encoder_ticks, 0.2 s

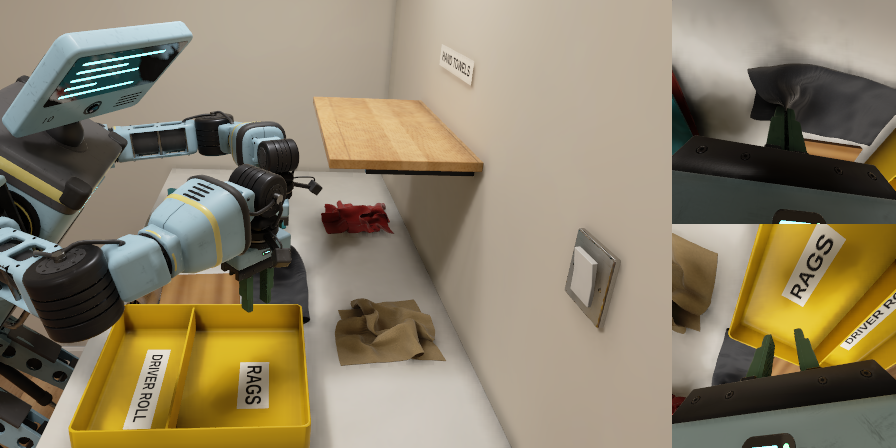R joints 138 53 -88 101 104 -96 -81, 522 -270 118, 0 10 -100, -76 -65 -6, 29. L joints 130 16 -86 82 94 -96 67, 560 46 69, 0 1 -100, 1 -100 -1, 2. Torso joints 279. Base. Camera 536 -1184 661, 11 91 -40, 99 -10 5
3616,2650,1044,3199,3230,955,1131,29,3527,2226,1064,2979,3119,957,2809,2,279,0,0,2048

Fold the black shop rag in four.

3616,2650,1044,3199,3230,955,1130,29,3540,2195,1076,2952,3126,946,2815,0,279,0,0,2048
